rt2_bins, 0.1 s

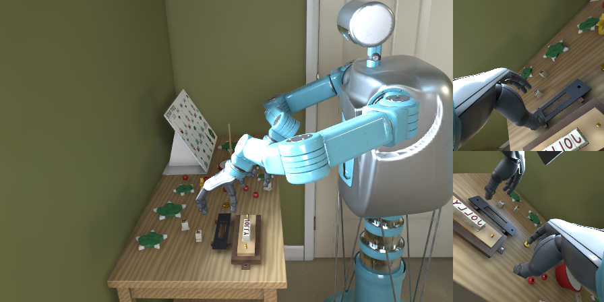R 432 21 110, 1 0 -100, 100 1 1, 38, tips 15 11 124, 15 83 125, 6 44 74. L 534 174 108, -1 0 -100, -100 -1 1, 70, tips 15 -4 124, 24 -89 125, 6 -89 125. Base. Camera 373 1208 729, 11 -92 -38, -99 -9 -7

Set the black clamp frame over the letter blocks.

0 127 122 129 128 128 128 155 128 128 128 128 128 128 128 128 128 128 123 125 128 128 128 69 128 128 128 128 128 128 128 128 128 128 128 128
